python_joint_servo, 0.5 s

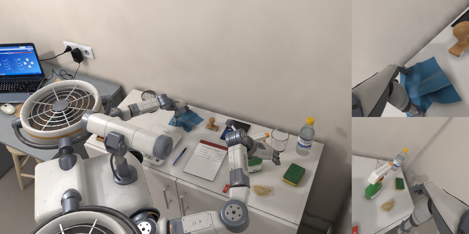R joints 99 16 -81 84 -117 88 -113, 531 8 232, 0 0 -100, 100 0 0, 96, tips 15 -12 123, 21 106 124, 4 106 125, -13 107 122, -28 104 102. L joints -31 72 25 85 53 -49 37, 374 574 14, 0 2 -100, -78 -63 -1, 96, tips 16 13 123, 24 -106 124, 7 -107 126, -10 -40 66, -21 -39 59. Torso joints 485. Camera 95 -703 1303, 14 70 -70, 95 -29 -10
right.servo_j([1.732, 0.271, -1.419, 1.467, -2.035, 1.534, -1.973])
right.gripper.move(0.096)
right.move_thumb(0.015, -0.012, 0.123)
right.move_index(0.021, 0.106, 0.124)
right.move_middle(0.004, 0.106, 0.125)
right.move_ring(-0.013, 0.107, 0.122)
right.move_little(-0.028, 0.104, 0.102)
left.servo_j([-0.549, 1.264, 0.430, 1.491, 0.923, -0.858, 0.648])
left.gripper.move(0.096)
left.move_thumb(0.016, 0.013, 0.123)
left.move_index(0.024, -0.106, 0.124)
left.move_middle(0.007, -0.107, 0.126)
left.move_ring(-0.010, -0.040, 0.066)
left.move_little(-0.021, -0.039, 0.059)
torso.move(0.485)

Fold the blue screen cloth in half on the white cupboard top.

left.servo_j([-0.580, 1.258, 0.538, 1.528, 0.947, -0.943, 0.609])
left.move_thumb(0.016, 0.013, 0.122)
left.move_middle(0.006, -0.106, 0.125)
left.move_little(-0.021, -0.039, 0.060)
